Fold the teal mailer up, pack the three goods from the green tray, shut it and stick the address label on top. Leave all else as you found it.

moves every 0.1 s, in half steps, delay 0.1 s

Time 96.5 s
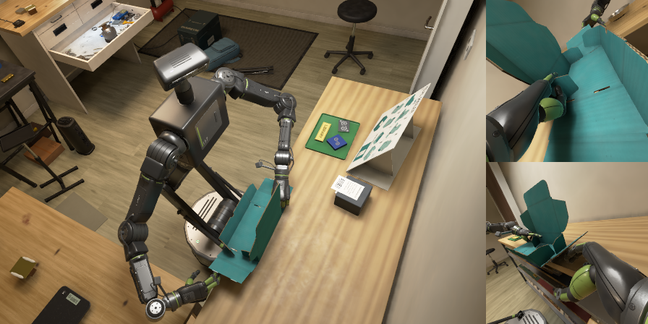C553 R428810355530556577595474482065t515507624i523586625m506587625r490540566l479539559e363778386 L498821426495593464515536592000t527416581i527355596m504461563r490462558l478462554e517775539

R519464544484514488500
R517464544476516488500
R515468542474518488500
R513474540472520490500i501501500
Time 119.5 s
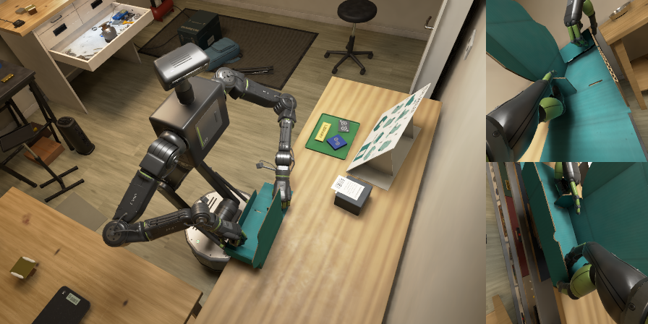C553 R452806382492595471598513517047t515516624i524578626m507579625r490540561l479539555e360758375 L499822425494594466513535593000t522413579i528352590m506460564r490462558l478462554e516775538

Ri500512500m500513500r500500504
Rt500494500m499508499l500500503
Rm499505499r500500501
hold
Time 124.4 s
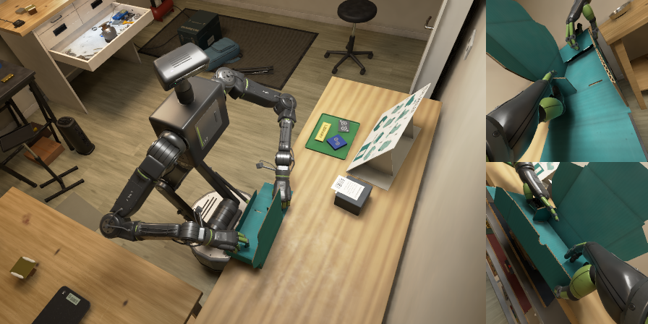C553 R455808380519598499598481504063t516511625i524590626m506589625r491540565l479539560e349769389 L499822425494594466513534593000t522413579i528352590m506460564r490462558l478462554e517775538

R502498498 L502500498500500500500
hold
Li499504505
Li498503504
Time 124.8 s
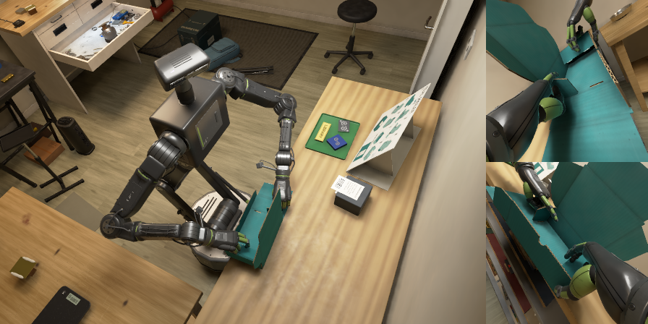C553 R456808380518598499598482504063t516512625i524590626m506589626r490540566l479539560e349768389 L499821425494593465513536592000t522413579i528356596m506460564r490462558l478462554e516775538

R500500502 Li497504505
Li497504506
R500502502 Li497505506
R500508502
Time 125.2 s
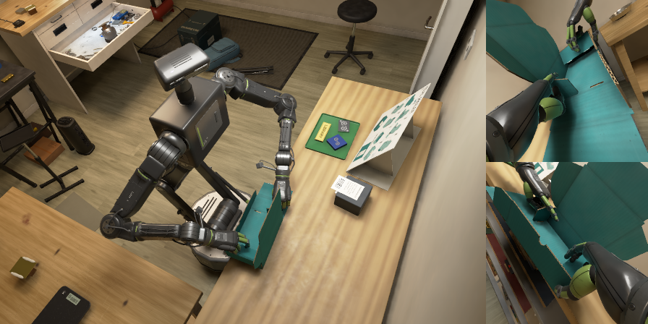C553 R456808380518598499598482504062t515513625i524590626m506590626r490540566l479539560e349768389 L499821425494593465514536592000t522414580i526356596m506460564r490462558l478462554e517775538

R502508502
R502506500
hold
hold
R500506500 L504514504
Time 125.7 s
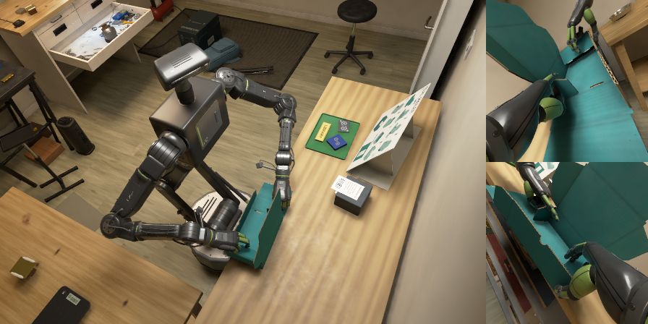C553 R456809380519598499598482504062t516513625i524590626m506590625r491540565l479539560e349769389 L499821425494593465514536592000t522414580i526357597m506460564r490462558l478462554e517775538

R500508502502498502500 L504518504
R500510504502498504500 L504520504
R502508502502498504500 L504524504
hold
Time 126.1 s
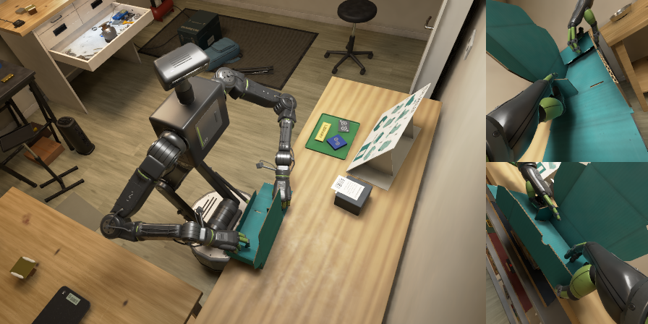C553 R456809381517599499598483505061t515513625i524590626m506590625r491541565l479539560e350768388 L499821424494593464514537592000t522414579i526356596m506460564r490462558l478462554e516775538

Rt500502500 Li501501501
Rt501505499 Li502502502
Rt501507499 Li502504504
R500506500t501505499m500499500 Li501507509
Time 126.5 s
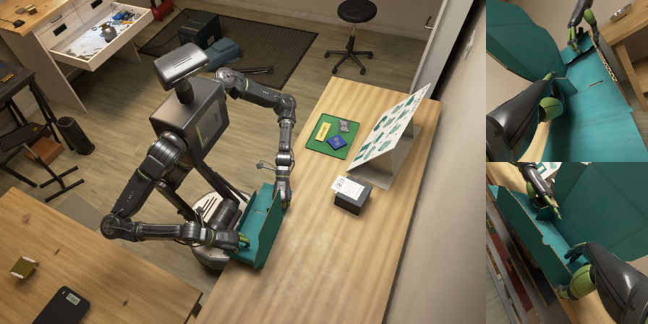C553 R456809381517599499598483505060t516515624i524590626m506590625r491540564l479539560e350768388 L499822425494593464514537592000t522413578i528354593m506460564r490462558l478462554e516776538

R500506500502498504500t500501500r500500501 Li499508509
R498506500502494506500t500497500i500501500m500501500r500500501 Li497506508
R498504498500494506500t499496501m500502500r500500501 Li495508509
R496504498500492506500i500498500m500502500r500500501
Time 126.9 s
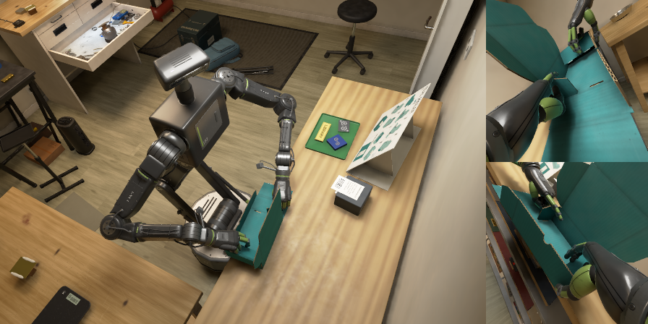C553 R455810381515599500599485508061t516514624i524590626m506590625r491541564l479539560e350767387 L499821424494593464514537592000t522413579i528355595m506460564r490462558l478462554e516776538

R494506498498484506500t500498500i500497500
R492506498496474506500i500497500
R492506498494470506500
R492506498494470502500
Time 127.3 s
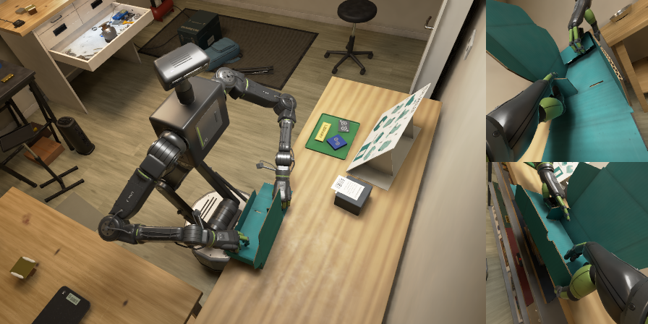C553 R454810381510599498596491526064t516511625i524587626m506593625r491541564l479539560e352761382 L499821424494593463514537592000t522413579i526356596m506460564r490462558l478462554e516776538

R494506496492470496500
R496506496490470492500
R496506494490472488500
R498506494492474486500m500499500
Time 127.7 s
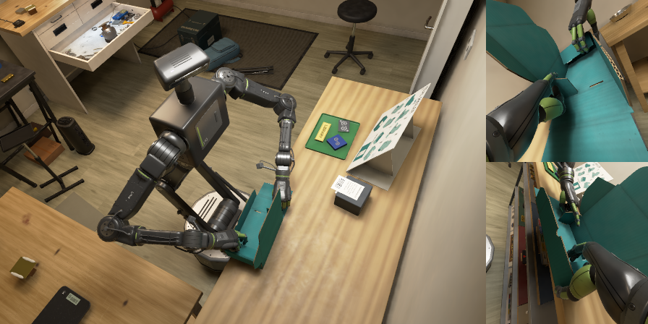C553 R453810380515599493589489545064t516511624i524587626m506593625r491541564l479539560e352761382 L499821424494593463514537592000t522413579i526356596m506460564r490462558l478462554e516776538

R500506494490476484500r500499501
R502506494490480482500
R502506496496488488500t498501500
hold
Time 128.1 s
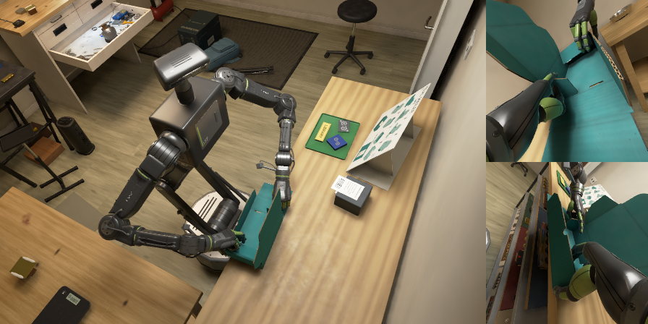C553 R453811379529595490578483560065t519509624i524587626m506592625r491541564l479539560e350765386 L499821424494593463514537592000t522413579i526356596m506460564r490462558l478462554e516776538

R504504496500498500500t496503500m500498500
Rt495503500m500497500
Rt499491500m500501500
Rt499481499m500501500
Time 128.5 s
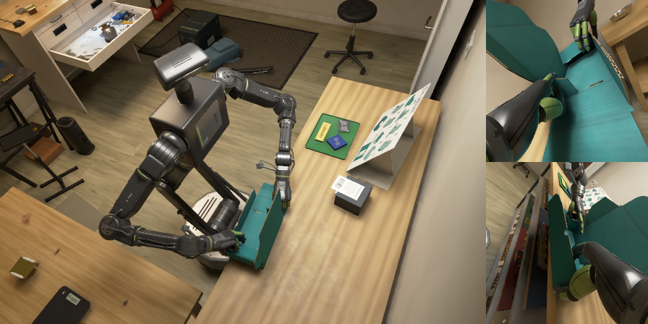C553 R453811379529595489578483560066t517509625i524587626m506591625r491540564l479539560e350765385 L499821424494593464514537592000t522413579i526356596m506460564r490462558l478462554e516776538

R502504498t499478498
Rt499489498r500501500
Rt500503500
Rt501509501
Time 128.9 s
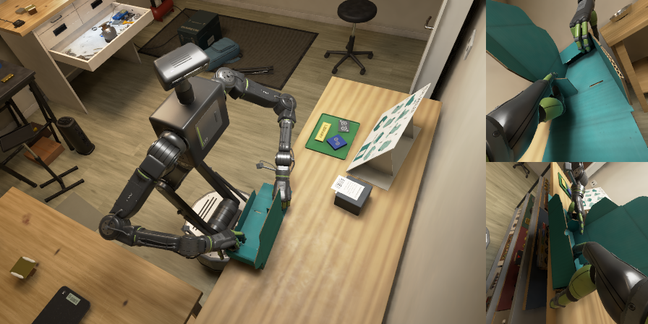C553 R453811379529595489578483561084t516491623i524587626m506592625r491541563l479539560e350765386 L499821424494593463514537592000t522413579i526356596m506460564r490462558l478462554e516776538

Rt501508501
Rr500499501 L504520506
hold
hold
R504504498498500492500
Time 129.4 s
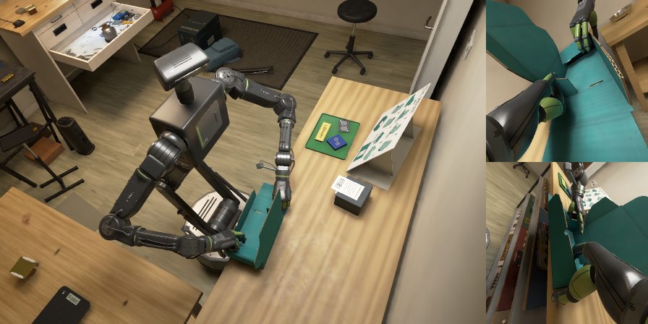C553 R453811379529595489578483561076t517499624i524587626m506592625r491541563l479539560e351765386 L499821424494593463514537592000t522413579i526356596m506460564r490462558l478462554e516776538

R504504498494498484500
R504504496492498482500
R506504496492498484500
R506504496492498484500
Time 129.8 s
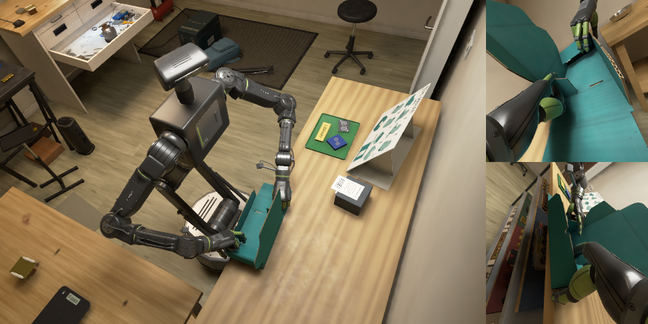C553 R454811378539591485575478563076t517499624i524587626m506592625r491541563l479539560e348771391 L499821424494593463514537592000t522413579i526356596m506460564r490462558l478462554e516776538

R508504496492498484500
R506504496496500490500
R504502498
R502502498
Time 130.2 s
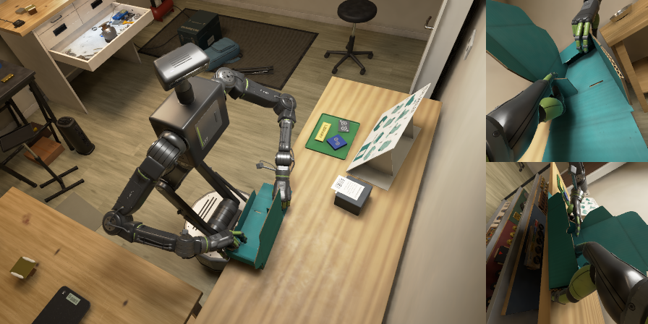C553 R455811378547586481572474564076t517499624i524587626m506592625r491541563l479539560e347774395 L499821424494593463514537592000t522413579i526356596m506460564r490462558l478462554e516776538

hold
hold
R504502500506500494500
R506500500512500488500
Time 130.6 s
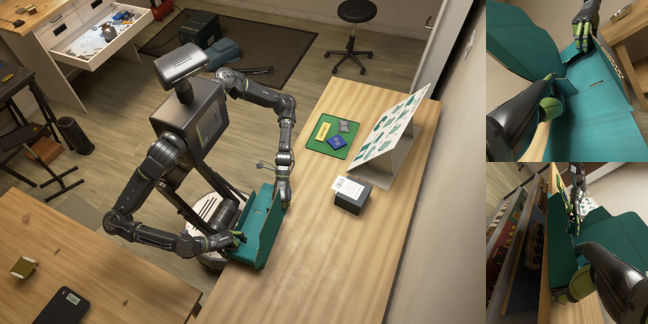C553 R455811378549585483572472564076t517499624i524587626m506592625r491541563l479539560e347775396 L499821424494593463514537592000t522413579i526356596m506460564r490462558l478462554e516776538

R506500502514500486500
R506500502512498488500e504518514
R506500500508498492500t502504501
Rt503508502
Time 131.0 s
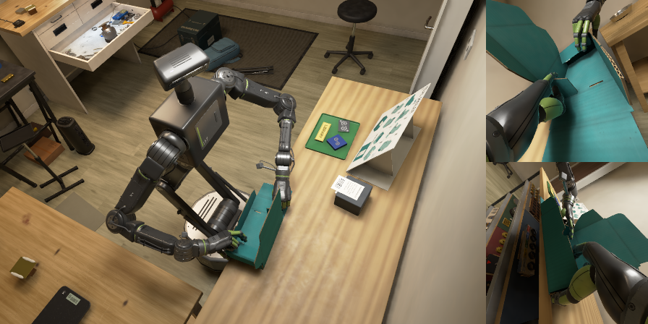C553 R456811379556582489568462562079t516495624i524587626m506592625r491541563l479539560e348778399 L499821424494593464514537592000t522413579i526356596m506460564r490462558l478462554e516776538

Rt504512502
Rt505515502
Rt506517501
Rt506519501m498488500
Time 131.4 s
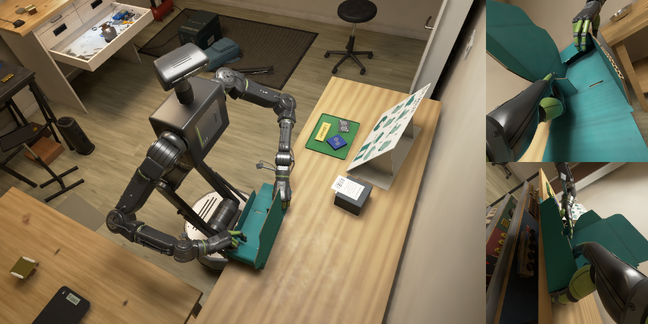C553 R456811378556582489568462562078t517497624i524587626m506592625r491541563l479539560e348778399 L499821424494593464514537592000t522413579i526356596m506460564r490462558l478462554e516776538

Rt507520500m498487500
Rt507521500m499487500
Rm500488500
Rt507521500m500488499
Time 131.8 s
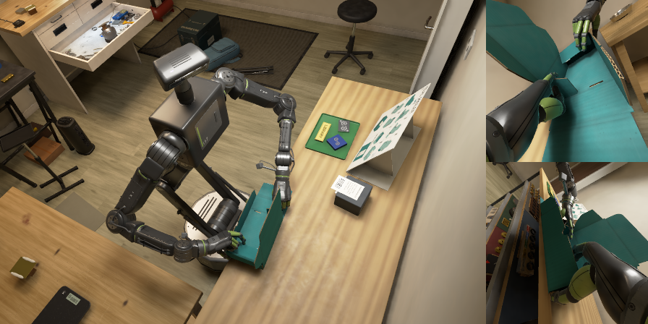C553 R456811378556582488568462562071t518498624i524587626m504581626r491542563l479539560e348778399 L499821424494593464514537592000t522413579i526356596m506460564r490462558l478462554e516776538

Rt508521501m500487498
Rm500486497
hold
hold
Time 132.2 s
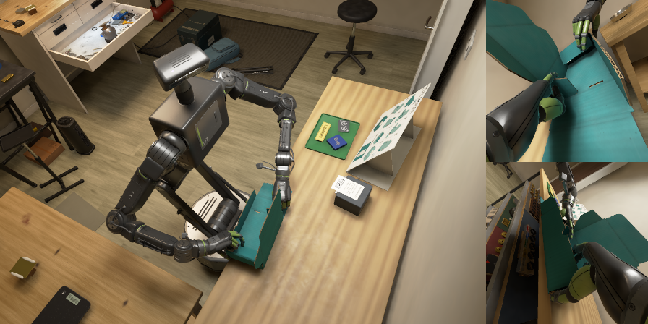C553 R456811378556582488568462563066t518498624i524587626m504571626r491541564l479539560e348778399 L499821424494593464514537592000t522413579i526356596m506460564r490462558l478462554e516776538

hold
hold
R504502504504502500500t500501500i500501500m501502500r499499502
R504504502498500508500t497501500i500497500m503500500
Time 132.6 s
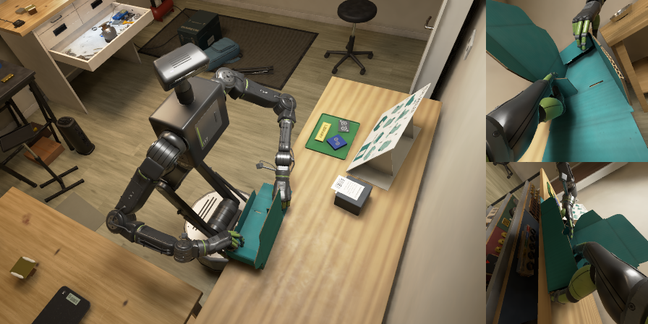C553 R456811378556582488568462563065t518498624i524587626m504569625r491541564l479539560e348778399 L499821424494593464514537592000t522413579i526356596m506460564r490462558l478462554e516776538

R502506500490498514500t497501500
R498506496486500518500m501499500
R496506496486500518500i500497500
R496506496486498516500i500496499m500499499
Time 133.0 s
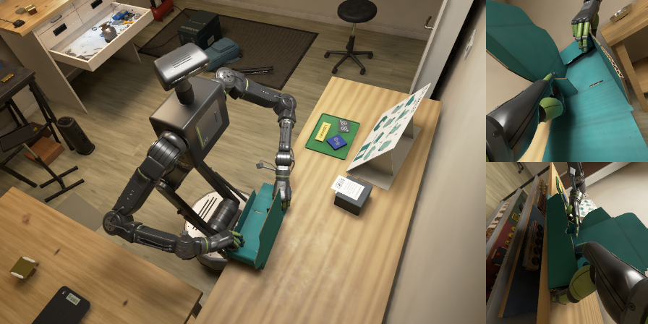C553 R455811378546586480571477566065t515499624i524584626m506573626r490540566l479539560e348772393 L499821425494593463514537592000t522413579i526356596m506460564r490462558l478462554e516776538

R496506496488500514500m500498499
R496506496490500516500i500495500m501498499
R496508496490500516500i500495500m501499499
R494508494488500514500m501499500
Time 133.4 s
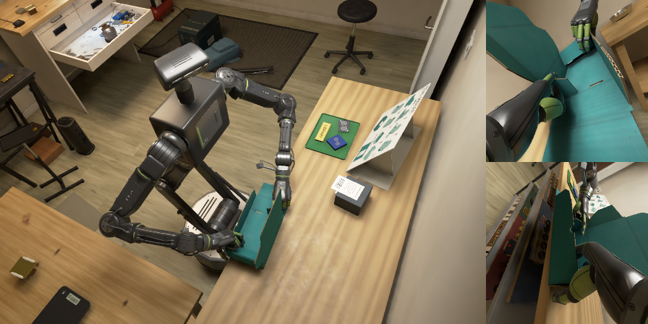C553 R454811377538588473573489568065t515499624i524578625m506578625r490540566l479539560e348767389 L499821425494593463514537592000t522413579i526356596m506460564r490462558l478462554e516776538

R494508494488500514500i500499500m500499500e504474478
R494508494488500516500t500508501i500496500m500495499l500501499
R494510494488500516500m500494499r500500499l500501498
R492512492490500516500r500500498
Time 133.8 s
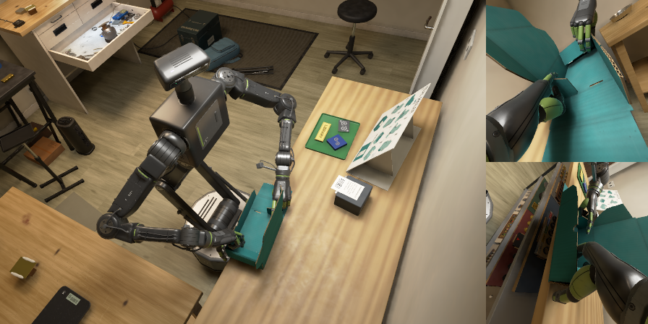C553 R454811376532589467573499568064t515502625i524580626m505582625r490540566l479539559e349763386 L499821425494593463514537592000t522413579i526356596m506460564r490462558l478462554e516776538

R490512492490502516500t500503500
R490512492490502516500l500500499
R488512492490500516500r500500499
R488512490490500514500
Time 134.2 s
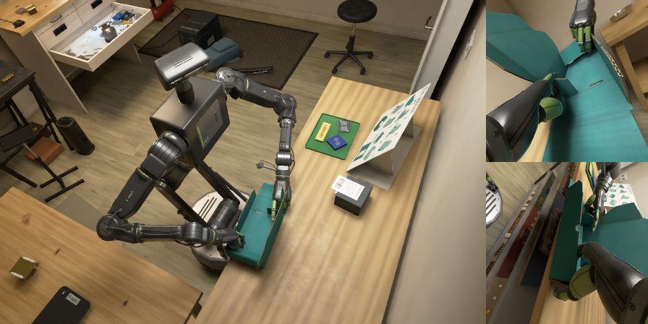C553 R453811376523589461573511568059t515507625i524579626m505582625r490540564l478540557e352759381 L499821425494593463514537592000t522413579i526356596m506460564r490462558l478462554e516776538

R490510490490500512500
R490510490492500512500
R490512490492500510500
R492510492492500510500 Li501500501
